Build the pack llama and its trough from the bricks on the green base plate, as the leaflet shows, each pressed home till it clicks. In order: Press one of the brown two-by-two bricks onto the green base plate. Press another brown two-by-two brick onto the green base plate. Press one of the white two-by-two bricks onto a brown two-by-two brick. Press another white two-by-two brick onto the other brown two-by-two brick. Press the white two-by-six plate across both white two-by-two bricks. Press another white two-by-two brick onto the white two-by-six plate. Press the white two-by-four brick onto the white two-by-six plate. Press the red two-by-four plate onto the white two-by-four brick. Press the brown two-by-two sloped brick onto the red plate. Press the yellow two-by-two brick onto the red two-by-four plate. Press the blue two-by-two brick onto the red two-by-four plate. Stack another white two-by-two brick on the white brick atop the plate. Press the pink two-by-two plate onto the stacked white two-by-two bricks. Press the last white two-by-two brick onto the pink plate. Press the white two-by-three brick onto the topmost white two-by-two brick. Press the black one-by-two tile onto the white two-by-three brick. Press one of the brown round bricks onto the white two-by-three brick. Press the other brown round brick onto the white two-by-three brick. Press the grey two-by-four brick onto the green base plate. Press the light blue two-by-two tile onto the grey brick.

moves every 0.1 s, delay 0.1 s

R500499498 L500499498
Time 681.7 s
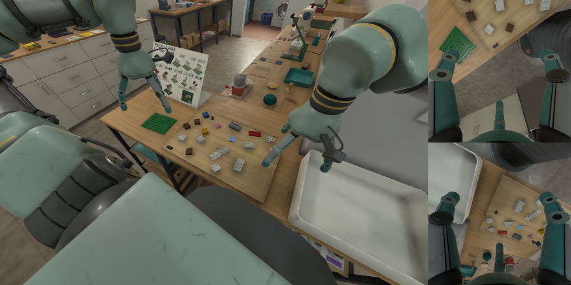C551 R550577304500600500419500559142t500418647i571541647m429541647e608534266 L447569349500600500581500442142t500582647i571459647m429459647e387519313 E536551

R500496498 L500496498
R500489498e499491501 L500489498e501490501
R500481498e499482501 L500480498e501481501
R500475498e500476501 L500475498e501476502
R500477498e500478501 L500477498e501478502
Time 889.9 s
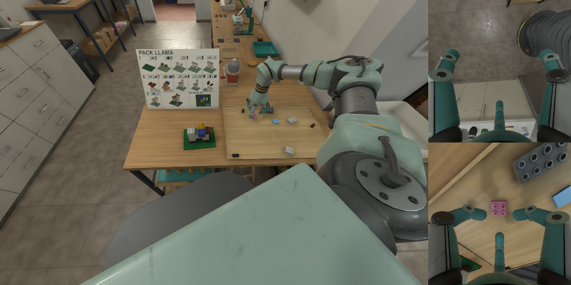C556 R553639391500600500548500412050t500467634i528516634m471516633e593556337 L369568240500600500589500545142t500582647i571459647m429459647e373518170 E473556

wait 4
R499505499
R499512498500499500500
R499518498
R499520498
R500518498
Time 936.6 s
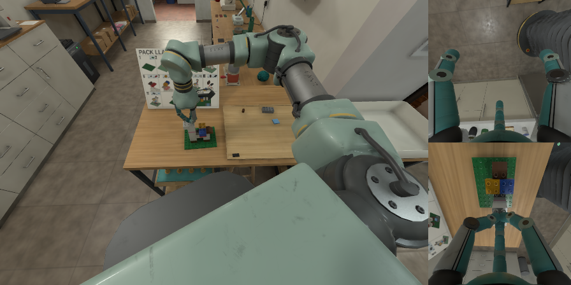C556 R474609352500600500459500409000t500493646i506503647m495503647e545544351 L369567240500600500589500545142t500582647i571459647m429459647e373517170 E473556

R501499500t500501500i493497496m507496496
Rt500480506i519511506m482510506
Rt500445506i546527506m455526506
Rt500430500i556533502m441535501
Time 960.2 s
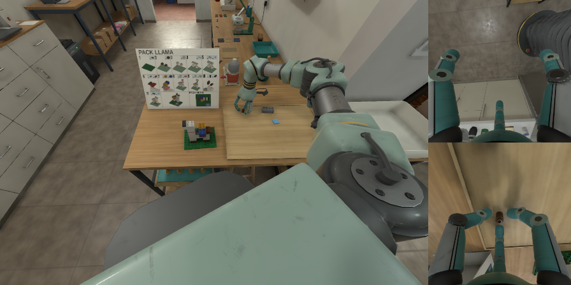C556 R541642401500600500444499417032t500476647i520512646m479512646e577561344 L369567240500600500589500545142t500582647i571459647m429459647e373517170 E473556

Rt500505500i496498500m504498500
Rt500505500i495497500m505497500
Rt500505500i495497500m505497500
Rt500505500i495497500m505497500
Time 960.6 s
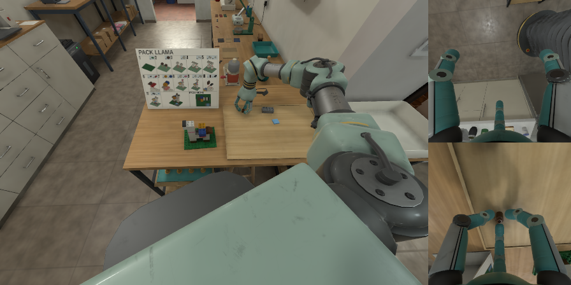C556 R541642401500600500444499417020t500483647i516509647m484509647e577561344 L369567240500600500589500545142t500582647i571459647m429459647e373517170 E473556

Rt500505500i494497500m505497500
Rt500505500i494497500m505497500
Rt500502499i496498498m504498498
Rt500506496i491495494m509495494
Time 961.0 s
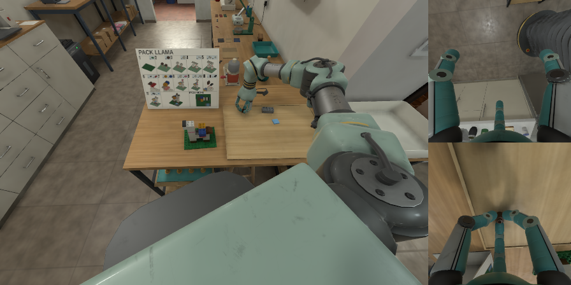C556 R541641401500600500444499417012t500486648i512507648m487507648e577561344 L369567240500600500589500545142t500582647i571459647m429459647e373517170 E473556

Rt500510494i486492490m514492491
Rt500511494i486492491m514492491
R501495499
R501490498
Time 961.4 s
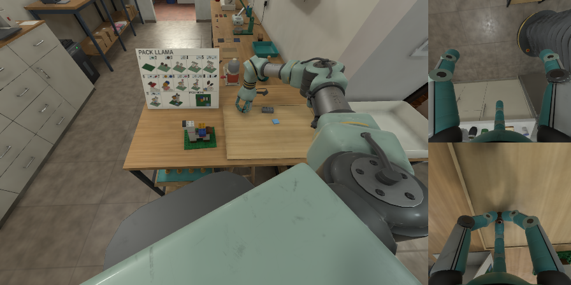C556 R541642401500600500444499417010t500487646i511506647m488507646e577561344 L369567240500600500589500545142t500582647i571459647m429459647e373517170 E473556

R496481495501501500500
R488473489500502500500
R474468479500505499500
R458466468500507500500
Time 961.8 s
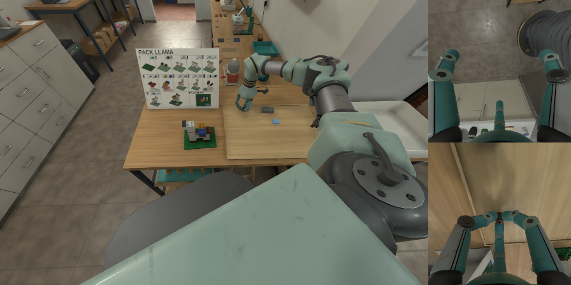C556 R540638400500600500444500417010t500487646i511506647m488506646e578559344 L369567240500600500589500545142t500582647i571459647m429459647e373517170 E473556

R446466459500509500500
R439466454500510500500
R436466452500511500500
R436467451500511500500
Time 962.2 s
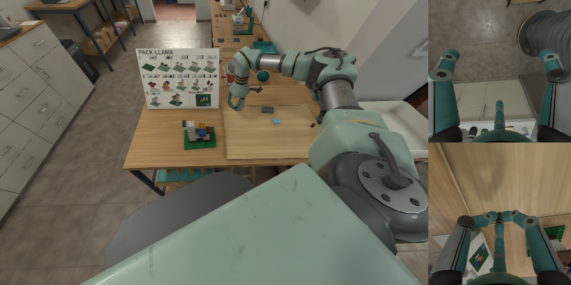C556 R526628390500600500437500422010t500487646i511506647m488506646e578554345 L369567240500600500589500545142t500582647i571459647m429459647e373517170 E473556

R436467450499511500500
R436468450499511500500
R436467450499511500500
R436468451500511500500
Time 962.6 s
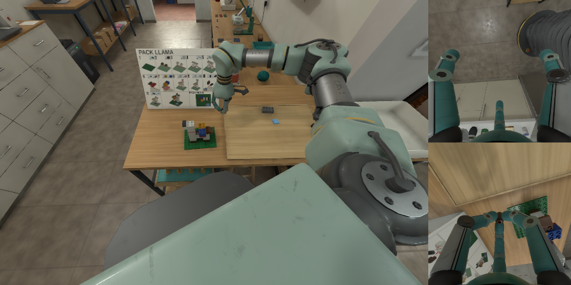C556 R504617374500600500428500431010t500487646i511506647m488506646e567549348 L369567240500600500589500545142t500582647i571459647m429459647e373517170 E473556

R437469452500511500500
R438470453500510500500
R446477458499508500500
R459487467
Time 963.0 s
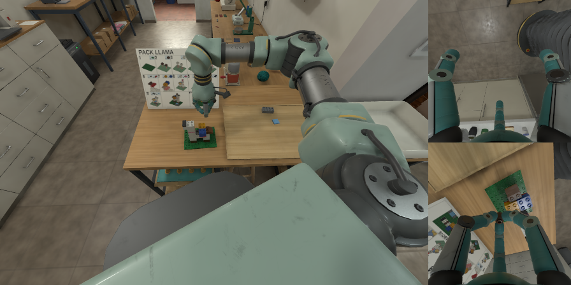C556 R485608360500600500421501439010t500487646i511506647m488506646e553546351 L369567240500600500589500545142t500582647i571459647m429459647e373517170 E473556

R474496478500503501500
R487499488
R496500495500501501500
hold
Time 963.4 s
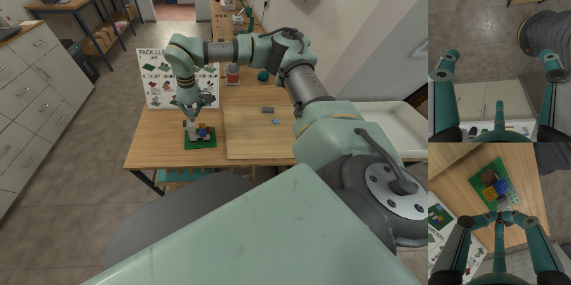C556 R476607353500600500419500442010t500487646i511506647m488506646e547546351 L369567240500600500589500545142t500582647i571459647m429459647e373517170 E473556

R501499499
hold
hold
hold
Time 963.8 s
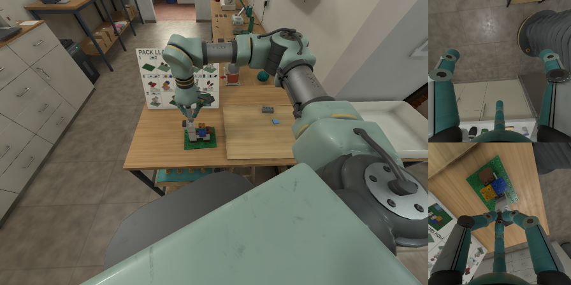C556 R476607353500600500418500442010t500487646i511506647m488506646e546546351 L369567240500600500589500545142t500582647i571459647m429459647e373517170 E473556

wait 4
R502500500
hold
hold
R502503500i487491492m513493493
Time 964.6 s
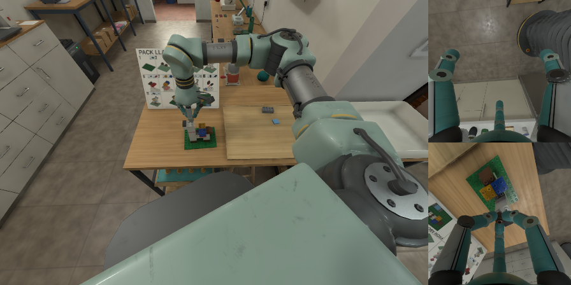C556 R476607353500600500418500442010t500487646i511506647m488506646e547546351 L369567240500600500589500545142t500582647i571459647m429459647e373517170 E473556

R502506500
R502507500
R502506500
R502504501
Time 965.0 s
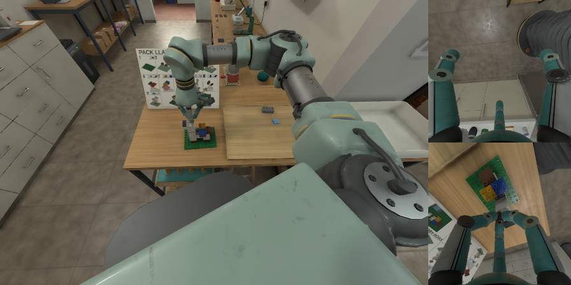C556 R476608353500600500418500442010t500487646i511506647m488506646e547547351 L369567240500600500589500545142t500582647i571459647m429459647e373517170 E473556

hold
R501501500
hold
R500501499
